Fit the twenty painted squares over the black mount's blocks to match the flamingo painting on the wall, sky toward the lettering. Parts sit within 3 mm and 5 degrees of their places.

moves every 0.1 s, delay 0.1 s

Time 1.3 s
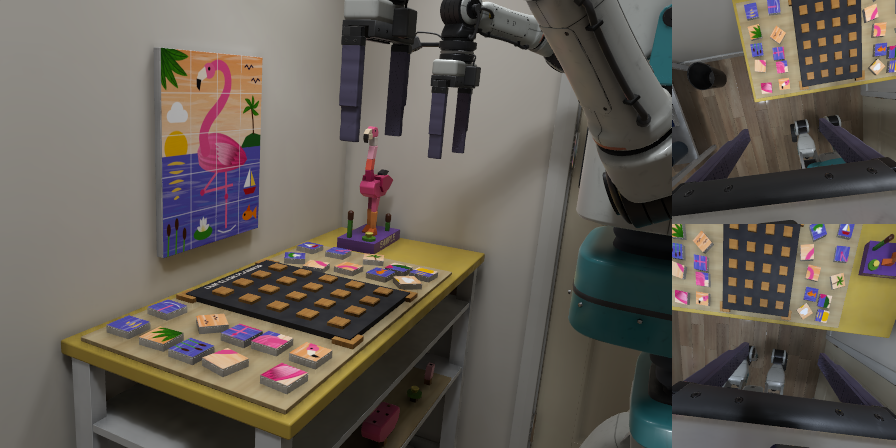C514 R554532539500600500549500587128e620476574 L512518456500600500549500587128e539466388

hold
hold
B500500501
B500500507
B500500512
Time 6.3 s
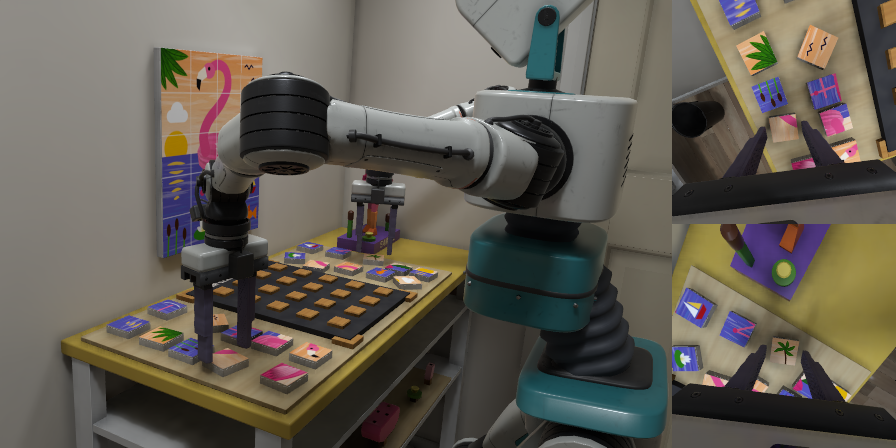C514 R528603608500600500599500489065e599509612 L461605461500600500566501575064e485510396

L501513500500500500500
L500508500
hold
hold
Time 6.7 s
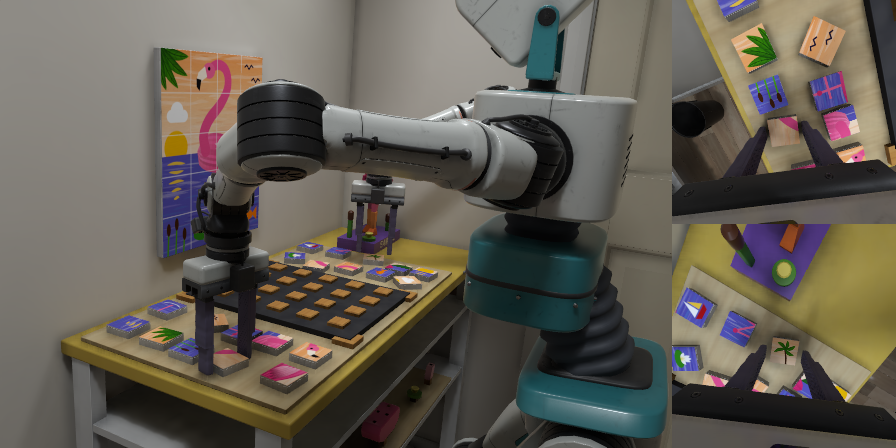C514 R528603608500600500599500489065e599509612 L461609461500600500566501575064e485512396

L500500500500500500483
hold
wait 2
L500498500
L500488500
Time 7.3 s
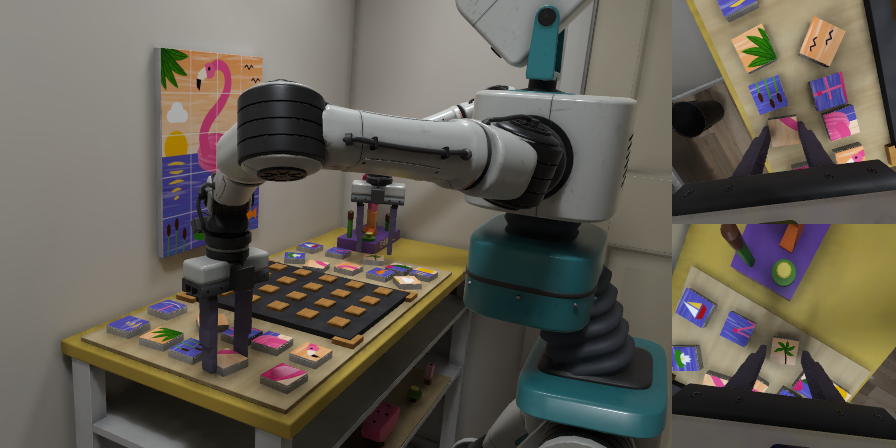C514 R528603608500600500599500489065e599509612 L461609461500600500566501575049e485512396

L501478502500499500500
L502479509500495500500
L503485517500490500500
L505489526500486500500
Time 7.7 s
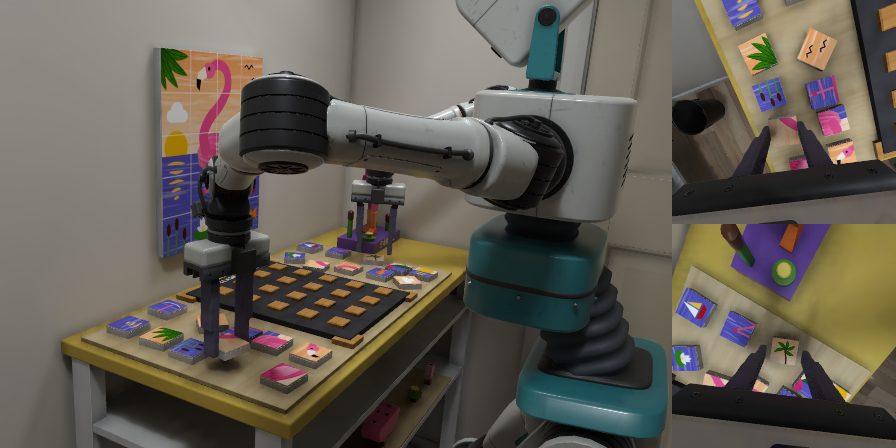C514 R528603608500600500599500489065e599509612 L461601464499600500562500579049e485509398

L506491532500483500500
L507494534500481500500
L506495534500481500500
L506495534500481500500
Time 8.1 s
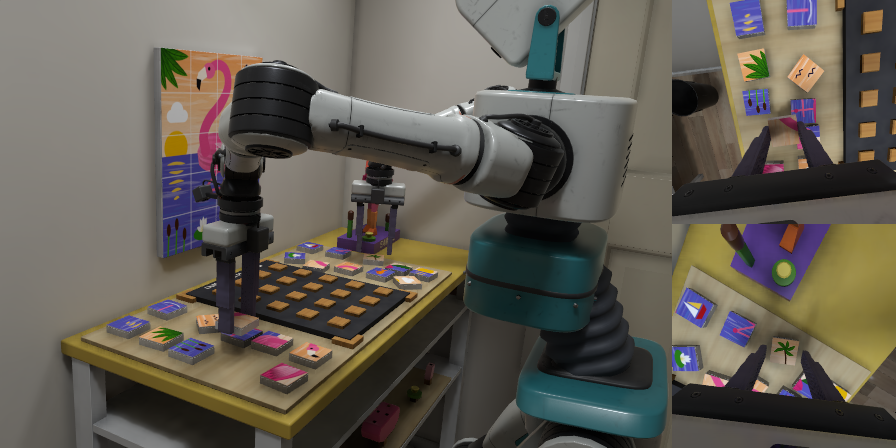C514 R528603608500600500599500489065e599509612 L464597478499600499539501592049e480507410

L507496534501481500500e495494530
L507497534501481500500
L506497534501481500500
L506497534500481500500
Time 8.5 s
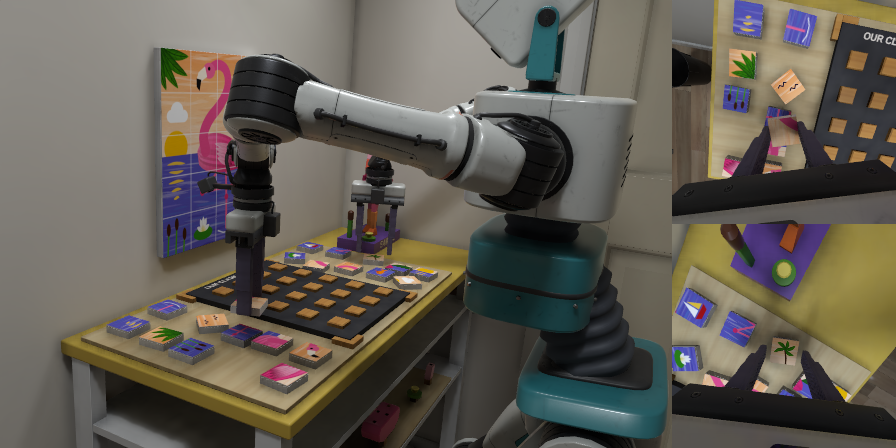C514 R528603608500600500599500489065e599509612 L467596491500600499514501599049e479505421

L507498534500481500500
L507498534501481500500
L506499534501481500500e503497531
L506499534501481500500
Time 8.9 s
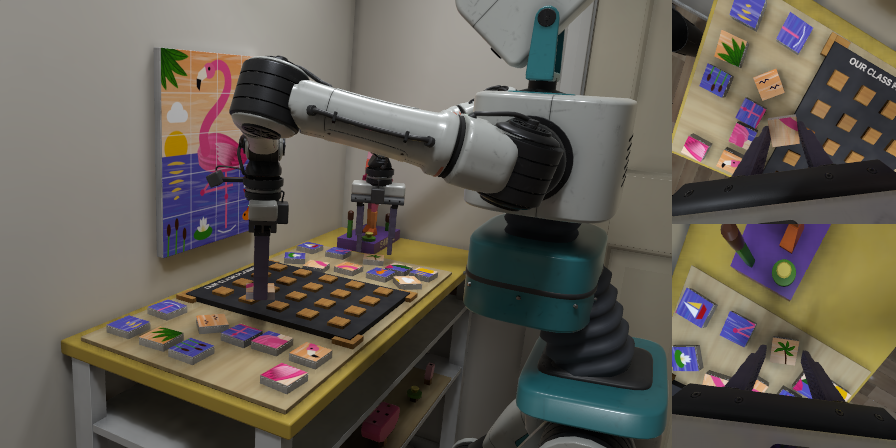C514 R528603608500600500599500489065e599509612 L470595508500600499480501598049e479505439

L506499534501481500500
L507500533500481500500
L506500534500482501500
L506500534501482501500
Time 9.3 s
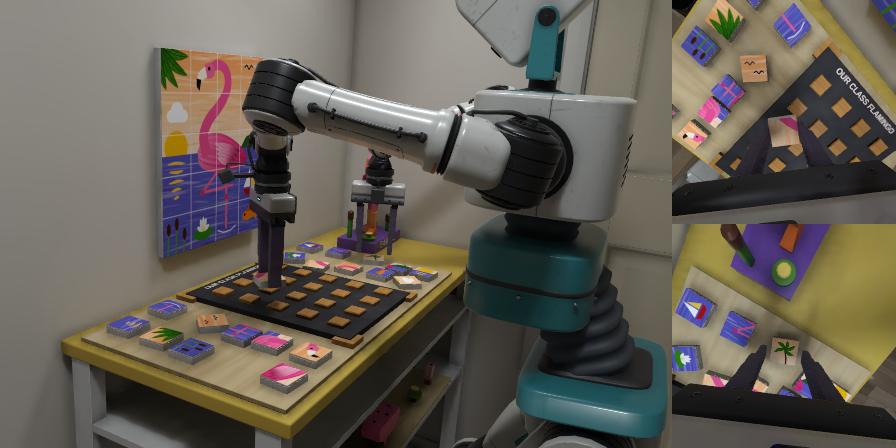C514 R528603608500600500599500489065e599509612 L472594523501600499453501588049e481506454

L507501534501481500500
L506502534501481500500e514504533
L506503534500481501500
L506503534500481501500
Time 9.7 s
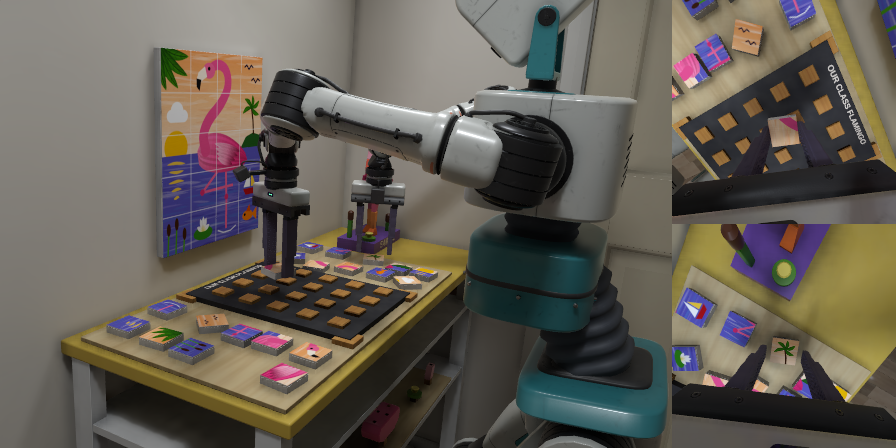C514 R528603608500600500599500489065e599509612 L475595536501600499432501573049e486508465

L507505533501482500500
L505508528501485500500
L504510520501489501500
L502512510501494501500
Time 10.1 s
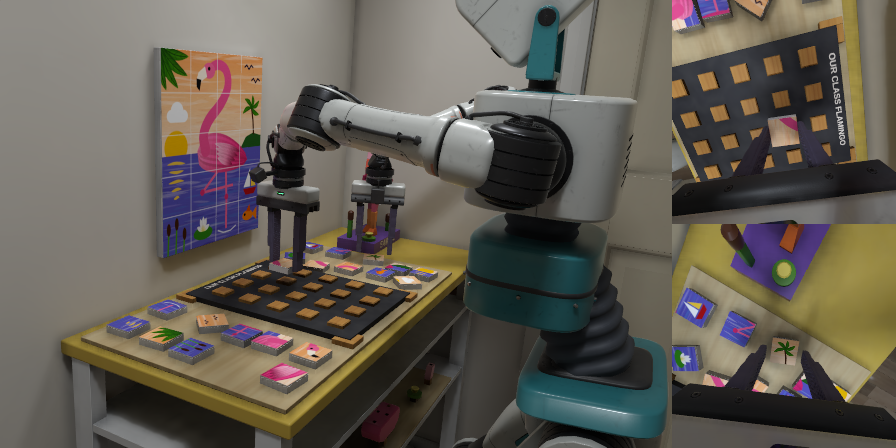C514 R528603608500600500599500489065e599509612 L478597550501600499415501552049e494514479

L500512503
L499507501
hold
L500500500
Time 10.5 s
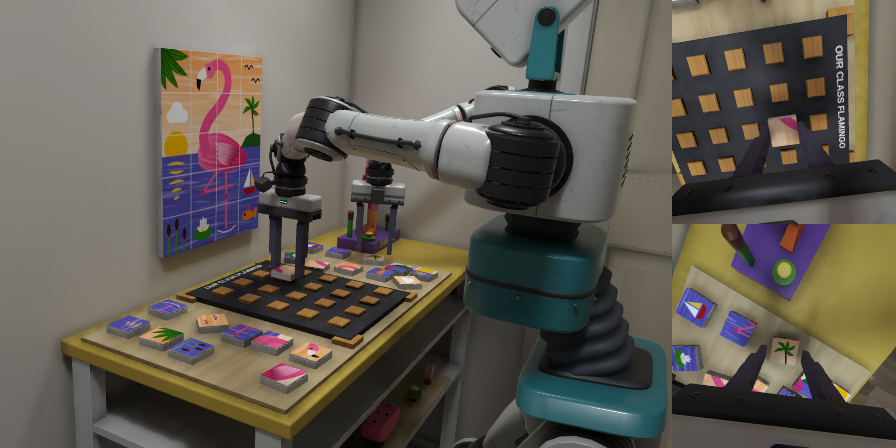C514 R528603608500600500599500489065e599509612 L478602553500600500412500548049e496517482

hold
R500501500 L499501500
R500505500 L499503500
R500509499 L499506501
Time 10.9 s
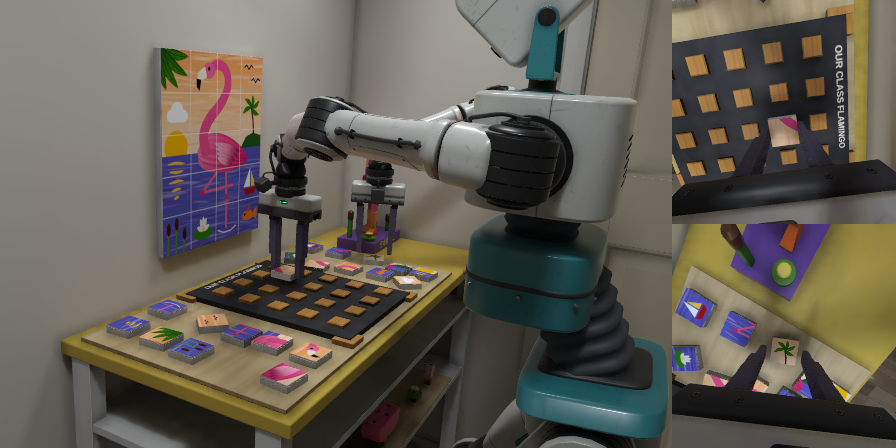C514 R528603608500600500599500489065e599509612 L478602553500600500412500548049e496518482

R500512499 L499509501
R501512500 L500510500
R500508500 L500508500
hold
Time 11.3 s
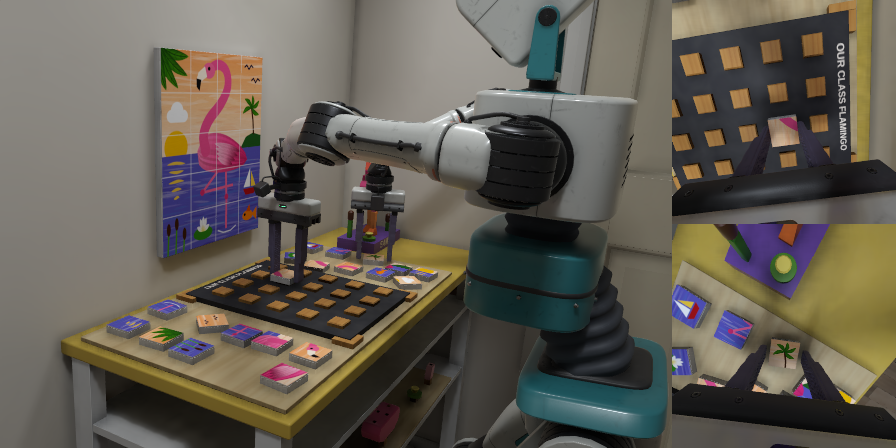C514 R529608607500600500599500489065e597511612 L478604553500600500412500548049e496519482

hold
R500500500499500500483 L499505500500500501506
hold
hold
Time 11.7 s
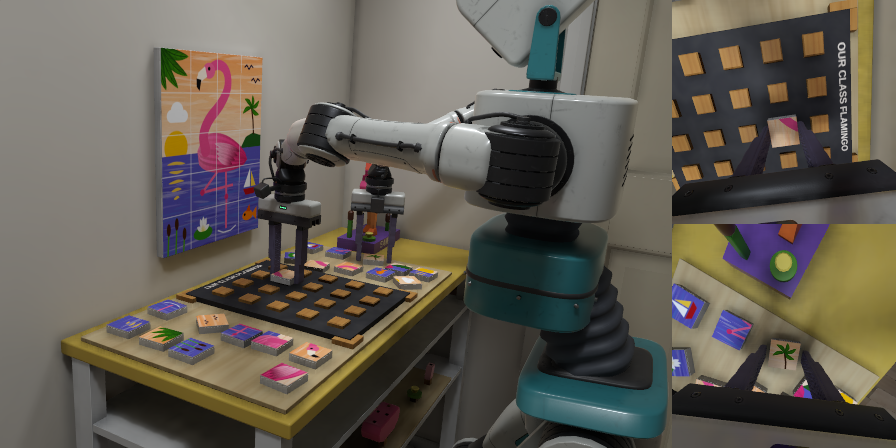C514 R529608607500600500599500489065e597511612 L478605553500600500412500548049e496520482

hold
R500498501 L500499500
R500489501 L501489500
R499479499500499500500 L499480499500501500500
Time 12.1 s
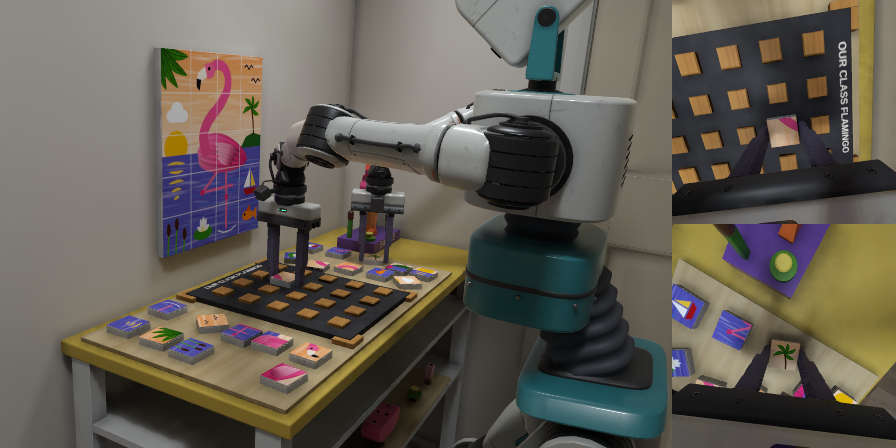C514 R529608608500600500599500489049e598511612 L478605553500600500412500548055e496519482

R494478494500495500500 L496479492498503501500e497483494
R487482488500490500500 L491484484497506502507e494483493
R481487483500486500500 L487488476495509502500
R477490480500483500500 L484491471494511503500
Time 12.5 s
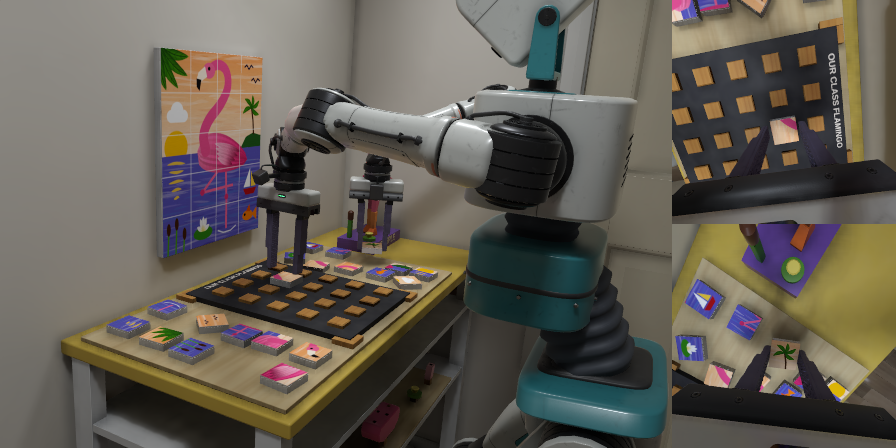C514 R525599604500600500600500499049e595508611 L475597548497600497416499554056e493512478

R476492478500481500500 L483493469494512504500
R477494477500481500500 L483495469494512505500
R476496477500481500500 L484496469494512505500
R476497478500481500500 L484497469494512505500e492486481
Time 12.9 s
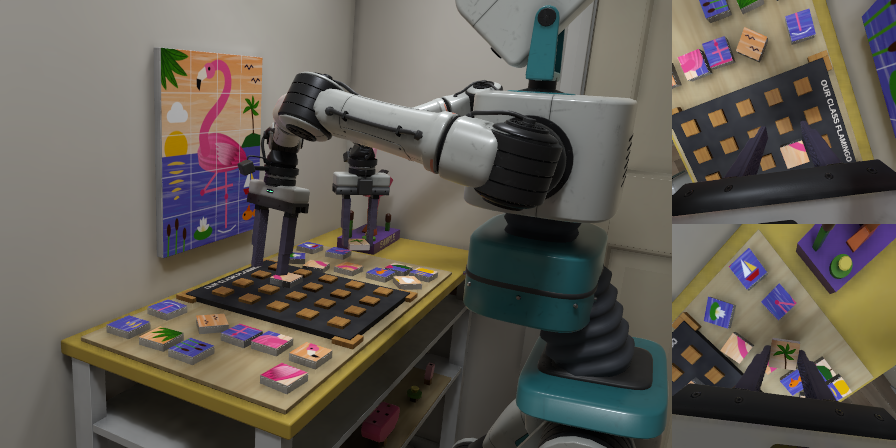C514 R516596595500600500597500524049e586507609 L469595536491599490425499566062e489508472

R476497478500482501500 L483498469495511505500e492487481
R477498478500482501500 L483499469495511505500e493488480
R476499478500481500500 L483500469495512505500
R476499478500481500500 L483500469495512506500
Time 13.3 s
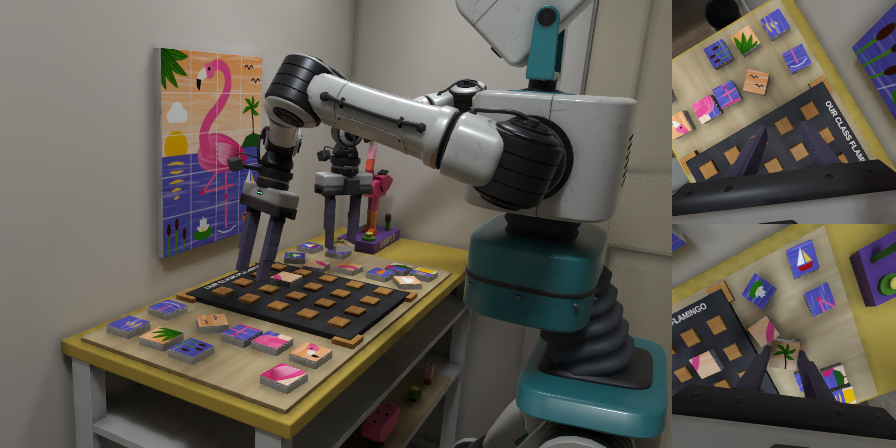C514 R505595585500600500586500551049e575507604 L461594522480597485439499579062e486503462

R476500478500481501500 L483501469496511506500
R476502478500482501500 L484503469496511506500
R476504478500482501500 L484505469496512506500e492499473
R477505479500482500500 L484506470497511506500e492502472
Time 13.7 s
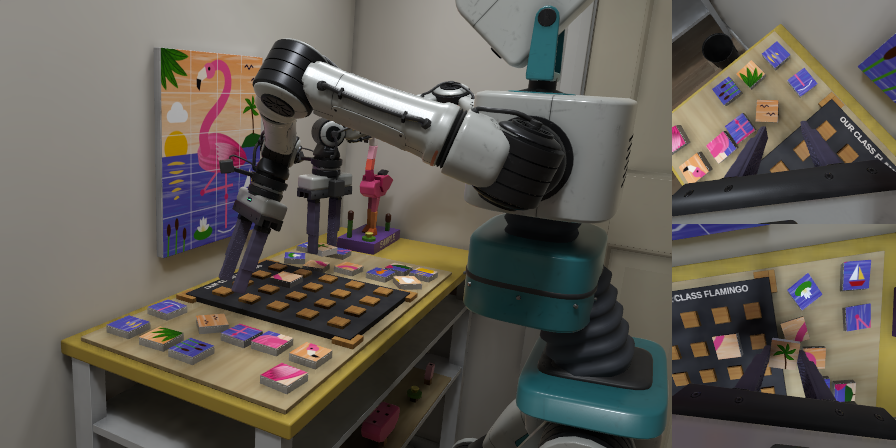C514 R493595574500600500565500576049e561510595 L453595507467593484456500590062e482499449

R481508483501485500500 L487509475498509505500e492509475
R486512487500489501500 L490512482498507504500e493513481
R492513493500494501500 L495514490e496511492
R497512498 L498512497499501501500e498509500
